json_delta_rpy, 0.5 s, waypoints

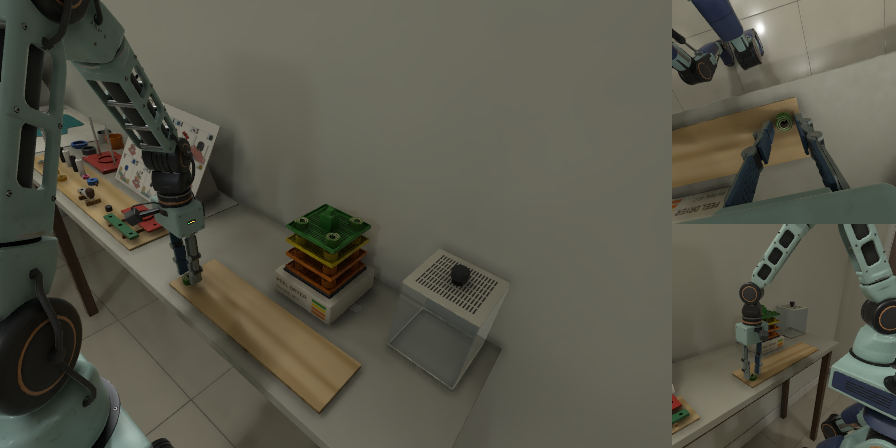R 358 246 844, 0 0 -100, 1 100 0, 38. Base. Camera 43 -376 1401, 69 49 -54, 62 -78 8

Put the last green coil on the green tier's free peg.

{"arm": {"position": {"x": -0.1, "y": -0.1, "z": -5.0}, "rotation": {"roll": 0.0, "pitch": -0.7, "yaw": 0.0}, "grip": 0.20}, "base": {"forward": -0.1, "left": -0.2, "turn_left": 0.0}}
